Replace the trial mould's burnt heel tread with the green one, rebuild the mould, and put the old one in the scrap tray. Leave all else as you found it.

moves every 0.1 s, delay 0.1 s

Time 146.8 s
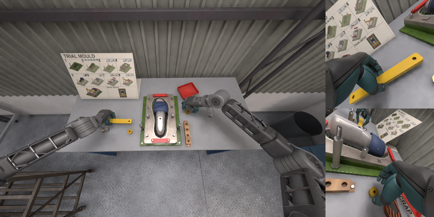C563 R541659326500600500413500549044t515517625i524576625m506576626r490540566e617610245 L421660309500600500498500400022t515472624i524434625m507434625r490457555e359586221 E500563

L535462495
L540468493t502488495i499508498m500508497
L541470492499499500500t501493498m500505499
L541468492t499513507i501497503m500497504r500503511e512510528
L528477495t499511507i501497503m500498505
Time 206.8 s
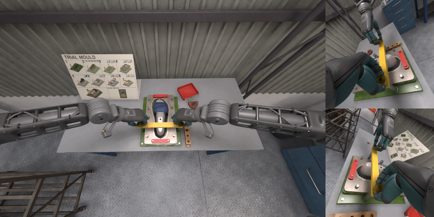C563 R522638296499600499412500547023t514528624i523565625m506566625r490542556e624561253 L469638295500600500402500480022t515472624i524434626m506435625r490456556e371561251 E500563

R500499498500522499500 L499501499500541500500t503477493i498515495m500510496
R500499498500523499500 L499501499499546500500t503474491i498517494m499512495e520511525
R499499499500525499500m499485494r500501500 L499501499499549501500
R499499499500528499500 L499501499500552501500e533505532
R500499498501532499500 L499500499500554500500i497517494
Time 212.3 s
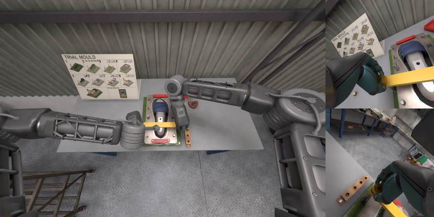C563 R522638296500600500519500402022t514526624i525563625m506563625r490540563e589570279 L469638295500600500528500404023t516473624i524435626m506435625r490459560e387567267 E500563

R500500500500549500500t503522494i497487496m500489496r500500497e535502483 L500500499500546500500t503468487i497517494m499516493r500499497
R500500500500549500500t503525492i497485495m499487495r500500497 L500500499500540499500r500499498
R500500501500550500500t504528490i497484495m499486494e537497477 L500500499499535499500t502469488
R500500500500550500500t504531488i497482493m499484492r500501497 L500500499500530499500r500499499e489491484
R501500500500549500500m499485493 L500500499500527500500
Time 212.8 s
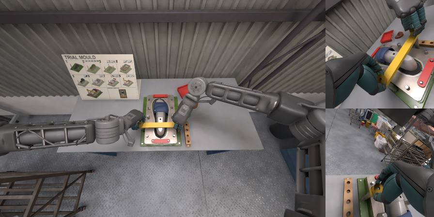C563 R522638296500600500432500427022t514525624i524563625m506562625r490540559e608570269 L469638295500600500449500414022t516472624i524435626m506435625r490458556e371564251 E500563

R501500500500549500500e529490474 L500500499499526500500e498495495
R501500500500544500500r500501499 L500500499499524500500
R500500500500539500500e514481484 L500500499500521500500e500491499
R500500500500535500500 L500500499500521500500
R501500499500532500500t504528490i497484494m500486494r499501499 L500500500499524500500
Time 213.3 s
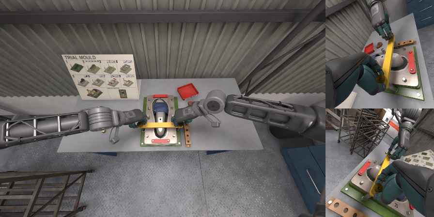C563 R522638296500600499400500504022t514526624i524563625m506562625r490542556e621564257 L469638294500600500416500446022t515472624i524435626m505435625r490457556e369560248 E500563

R500500499500529500500t504530489i497483493m500485493e504493494 L499500500499527501500e502508505
R500500499500526499500t504529490i497483494e505505495 L500500499500531501500e501523506
R500500499500523499500t505531489 L499500499500535500500e503530508
R500499499499521500500 L499500499500539500500
R500499499499520500500i497482493 L499500499500544500500
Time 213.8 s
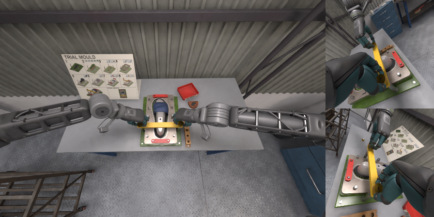C563 R522638296500600500415500553022t514526624i524563625m506563625r489543555e624562254 L469638295500600500400500497022t515472624i524435626m505435625r490457556e371567251 E500563

R500499499500518500500 L499500499500545500500
R499499499500511500500 L499500499500538500500
L499500499500527500500
L499500499500514501500
L499500499500504501500
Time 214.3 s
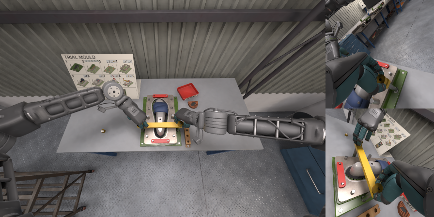C563 R522638297499600500431499572022t514526624i524563625m506562625r489543555e624565254 L469638295501600500422501562022t515472624i524435626m505435625r490457556e380573262 E500563

hold
hold
R500500499500507499500 L499500499500507500500e504495504
R500500498500516499500 L499500499500515500500
R500499499500522500500 L499500499500523501500
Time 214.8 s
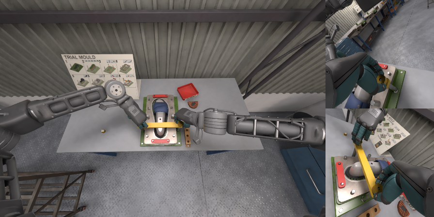C563 R522638297500600500434500575022t514526624i524563625m506562625r489543555e623565254 L469638295501600500427501568022t516472624i524435626m505435625r490457556e382572264 E500563

R500499499499525500500 L499500498500528501500t499469487i497518493
R500499499499524500500e488501513 L498500499500525501500
R499499499500520500500 L498500499500519501500t494468487m501513494
R499499498500512499500 L497500498500511501500
hold
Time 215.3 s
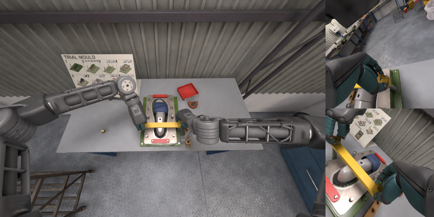C563 R522638296499600500469500595022t515526624i524563625m506562625r489543555e618567260 L470638295500600499460501592021t519472624i523434626m505438625r490457556e391573270 E500563

R499499499500501500500 Lt495469487i498520493
hold
hold
R499499499500507500500 L496500498500507501500
R499499499500515500500 L496500498500515501500
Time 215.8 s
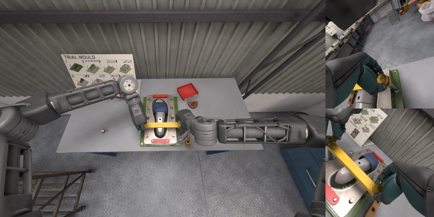C563 R522638296500600500474500597022t515526624i524563625m506562625r489543555e618568261 L470638295501600499464501593021t517472624i523434626m505438625r490457556e391573271 E500563

R499500499499523499500 L495500498501524501500e516496510
R499500499499528499500 L495500498501529501500t495469487m501510495e517494510
R499499499500525500500t503528490i497484494m499486493 L494500498500527501500e516495509
R499499498500518500500t503526491i497485495m499487494 L493500498500520502500t492468487m501508496e510498505
R498499499500510500500t502521493i498487495m499489495 L493500499500512502500e506500503
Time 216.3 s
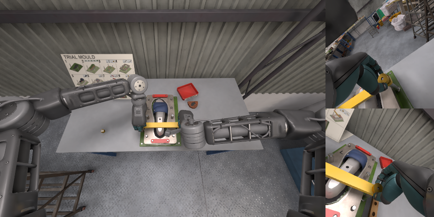C563 R523638296500600500518500598022t516526624i524564626m506562625r489543555e607570269 L471638294502600499507501600019t515472624i523434626m506442624r490457556e400572276 E500563

Rt502524492i497485495m499487494 Lt504466487i498522493m499512494e502499501
R498499499t502528491i497483494m499486494 Lt512474490i498521493m499511495
Rt502530489i496481493m499484493 Lt514484494
R498499500499500500500 Li498518494m499512495
R498499500499506500500 Lt513486494i498519493
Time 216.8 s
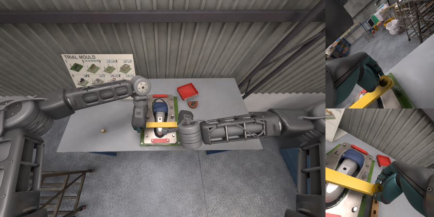C563 R523639296500600500522500598022t516527624i524564626m505562625r489543555e606571270 L470638293501600498512502599000t504452617i523439625m507444623r490457556e401572276 E500563

R499499500500513500500 Li498520493m499513494
R499500500500522500500 Lt513485494m500514494
R499500500499528500500e476507513 Lt514485494i496519493
R498499500499525499500e478497513 Lt514484494m499515493
R498499500499518499500t501530489e482491510 Li495519492m499516492
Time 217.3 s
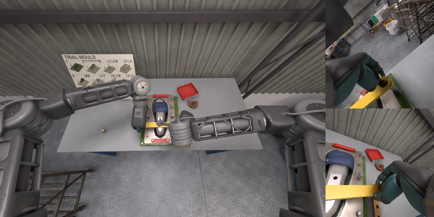C563 R523639296499600500555500584021t516527624i524564626m505562625r489543555e599574274 L470638293501600498512502599000t504451617i525442626m506444624r490457556e401572276 E500563

R499499500500509500500 Lt514484493i495520492
R499499500500503500500 Lt513484493m498517492
Li494519492
Li495520492
R499499500499498500500t500523493i498485495m501488495 L497502507
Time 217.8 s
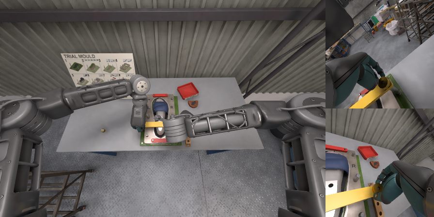C563 R523637296500600501565500576021t515527624i524564626m505562625r489543555e595570277 L470636293501600497512502599000t504448617i526444626m501444625r490457556e401572276 E500563

R499499500499490500500t500508498i499495498m500496498 L499501503e500495500
R499500500499479501500t500499500i500501500m500501500 L502499498t515486494
R499500500500466501500t500497500i500503500m499503500 L503496499
R499500500500456501500t500495500i500504500m500504500 L503490502t513485493
R500500500500451500500t500490500i500510499m501512499r500498505e541489472 L503480504i501515493m505518490
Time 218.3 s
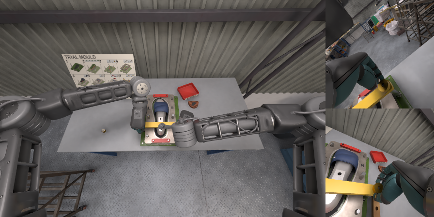C563 R522638296500600500532500595027t515525624i524568626m504566626r489543555e601568274 L469637291500600498512502599000t505448617i519449624m500444626r490457556e400571276 E500563

R500499500500452500500t500493500i499510499m501512499r501498507 L501475504502499500500
R499499499500456501500t500496500i500506499m502509499r501498508e534491470 L498475501501497500500t511498499i501495502m505509494r500501502
R499500499500460501500i500501500m501502500r501499506 L495476500500493500500t508523506i504474507m504489499r500501505
R500500500500466501500t500501500i500498500m501498500 L487479501500480501500t506540507i505456507m503476499r500504507e478491487
R500500501500471501500m500498501r500500502 L477482502500467501500t505541507i503462505m501475500r500502507e463492476
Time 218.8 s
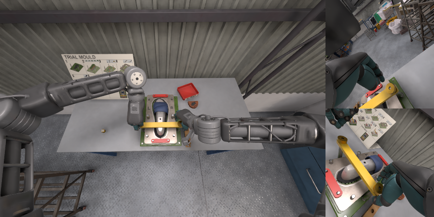C563 R522638296500600500452500588045t515517624i524576625m506577625r490540564e619564259 L468624292500600500503500600000t511454619i522450623m506440625r490458559e398566274 E500563

R499500500500474501500 L470486502500459500500i501476500m500481500r500501506e455495467
R500501499499475500500r500500501 L469491502500457500500e454498461
R501500500500475500500 L471493502500457500500e458498458
R501500501500474500500 L471493502500457500500
R500500501500474500500 L472493502500459500500
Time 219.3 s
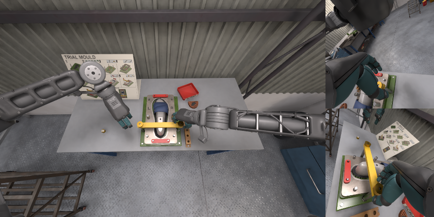C563 R522638296500600500416500555042t515518624i523575625m506576626r490540566e623559254 L453617293500600500432500573059t515490625i524416625m506416625r490460566e376563257 E500563

R500500501500473500500e499506503 L473494502500461500500
R500500500500470500500e501523503 L475494502500464500500
R500501499500468500500e499533505 L477495501500467500500
R500501499500466500500t500504500i500496500m500494499 L478495501500468500500
R501500500500460500500 L480495501500471500500
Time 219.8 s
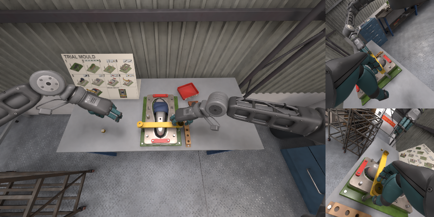C563 R522638296500600500400500503042t515518624i523575625m506576626r490540566e622565256 L439613294500600500401500512059t515491625i524416625m506416625r490460566e361565233 E500563

R500499501500456500500m500495500 L483496501500475500500
R499500501500463501500t500504500i500496500m500496500 L490497501500485500500
R499500500500473501500i500496500m500496500
R501500500500486500500t500503500m500495500
Rt500504500i500496500m500496500
